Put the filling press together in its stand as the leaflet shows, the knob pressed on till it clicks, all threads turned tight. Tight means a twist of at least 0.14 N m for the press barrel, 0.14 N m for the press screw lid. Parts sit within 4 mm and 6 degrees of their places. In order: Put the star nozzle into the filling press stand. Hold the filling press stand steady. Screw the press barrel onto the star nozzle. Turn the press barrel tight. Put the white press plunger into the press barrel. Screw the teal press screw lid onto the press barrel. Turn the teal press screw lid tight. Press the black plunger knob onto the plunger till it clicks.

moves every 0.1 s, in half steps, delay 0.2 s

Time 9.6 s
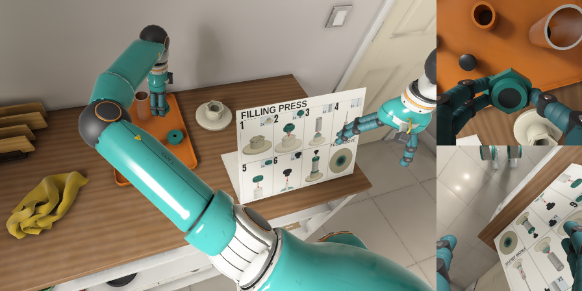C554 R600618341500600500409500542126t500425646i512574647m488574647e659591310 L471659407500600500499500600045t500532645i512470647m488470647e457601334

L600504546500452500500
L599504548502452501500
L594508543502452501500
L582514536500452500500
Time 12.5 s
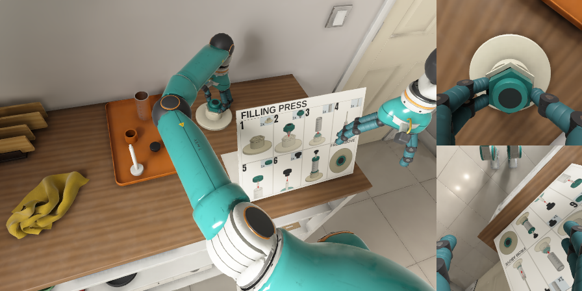C554 R600618341499600500409500542126t500425646i512574647m488574647e659591310 L513674427502600499426502568047t500533645i512469646m488469646e483620360

L494470498500490500500t500507500i500492500
L474460497500482500500
L452456496502476501500t500501500
L425458493500470500500
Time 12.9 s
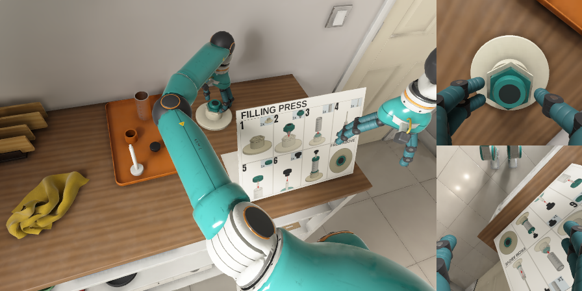C554 R600618342499600500409500542126t500425646i512574647m488574647e659591310 L512672427501600499424502565063t500541645i512461646m488462646e482619360

L405462492500466500500
L397468490499464502500
L393472489499464502500
L393478489500464500500
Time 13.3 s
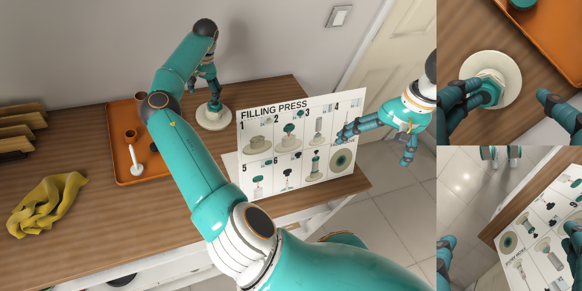C554 R600618342499600500409500542126t500425646i512574647m488574647e659591310 L497663426501600500412501547066t500542645i512459646m488459646e476614355

L389482490500464500500
L391486488499464502500
L393492489499464502500
L405498490499464502500
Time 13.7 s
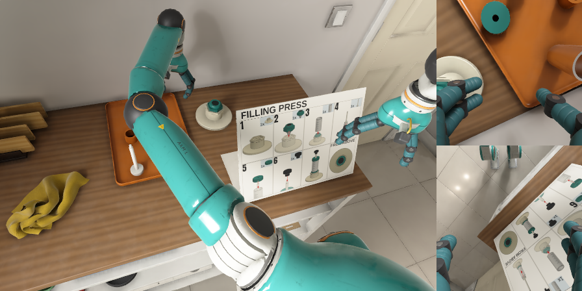C554 R600618341499600500409500542126t500425646i512574647m488574647e659591310 L474657424501600500402501522066t500542645i512459646m488459646e470610350

L421504492499466502500
L446510494499472502500
L466512497499478502500
L484508500499488502500
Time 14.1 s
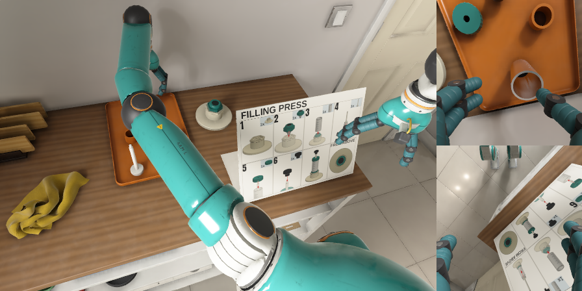C554 R600618341499600500409500542126t500425646i512574647m488574647e659591310 L453657422501600500400501495066t500542645i512459646m488459646e470610350

hold
L500500500
hold
L500502500t500496500i500504500m500504500
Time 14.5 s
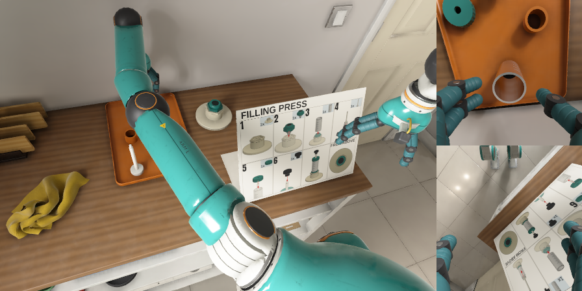C554 R600618342499600500409500542126t500425646i512574647m488574647e659591310 L449658421500600499401500485066t500542645i512459646m488459646e471610351

L498518501502500501500t500495500i500505500m500505500
L497536503t500495500
L497542503t500495500i500505500m500505500
L499542504t500495500i500505500m500505500
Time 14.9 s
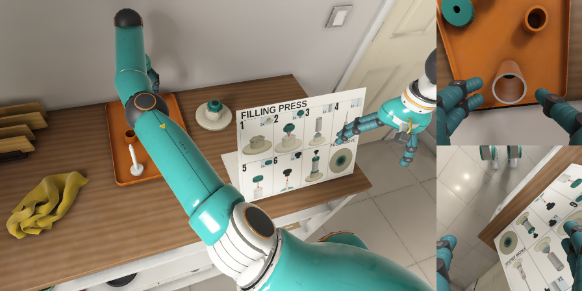C554 R600618342499600500409500542126t500425646i512574647m488574647e659591310 L449660421500600500401500485061t500539645i512461646m488462646e470611351

L499532502t500495500i500505500m500505500
L500522500t500495500i500505500m500505500
L500510500t500495500i500505500m500505500
Lt500495500i500505500m500505500
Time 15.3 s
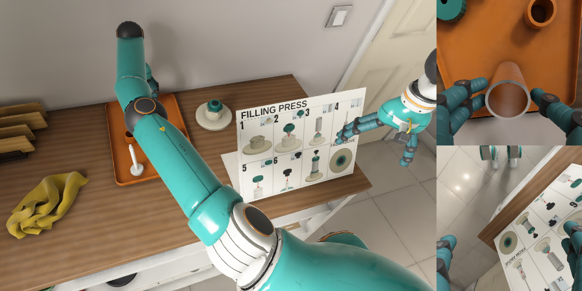C554 R600618342499600500409500542126t500425646i512574647m488574647e659591310 L448668422500600500401500485050t500534645i512467646m488467646e470615351

Lt500498500i500505500m500500501
Lt500496499i500502499m500503499
Lt500489497i500507498m500508498
L502488501500496500500t500481494i500513497m500515496
L508472500500492500500t500480493i500515496m500515496
L528456503500488500500i500515496m500516496
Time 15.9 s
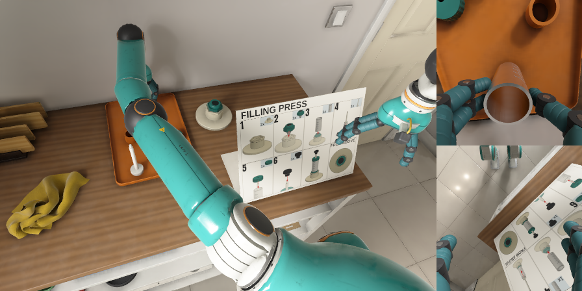C554 R600618342499600500409500542126t500425646i512574647m488574647e659591310 L448670422500600500401500485042t500530645i512471646m488470647e469615351

L552450505500486500500t500481494
L577450506500482500500i500516496
L593454508500478500500
L603458508500478500500
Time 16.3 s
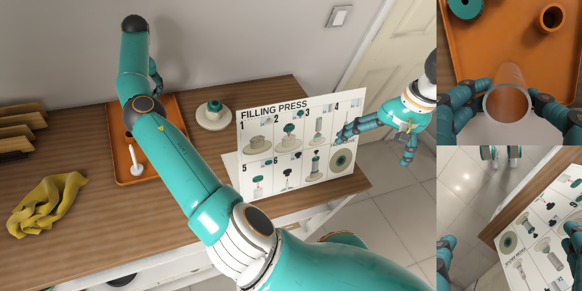C554 R600618341500600500409500542126t500425646i512574647m488574647e659591310 L454662423500600500403500477040t500528645i512471646m488471646e469612350

L607462509501478498500
L607466509501478498500
L609470510500478500500
L609476510500478500500
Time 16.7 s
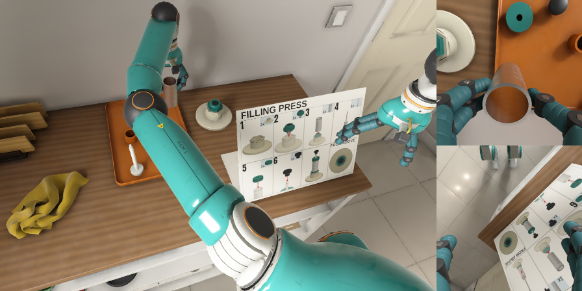C554 R600618342500600500409500542126t500425646i512574647m488574647e659591310 L475652424500600500408500461040t500528645i512471646m488471646e471609351

L607482509501478498500
L596490506501478498500
L581498507500478500500
L557506504500482500500
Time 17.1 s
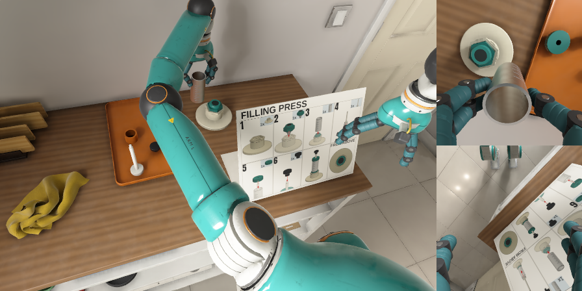C554 R600618342500600500409500542126t500425646i512574647m488574647e659591310 L499647426500600501415500447040t500528645i512471646m488471646e479608357

L536508503501486498500
L516506500501492498500
hold
hold
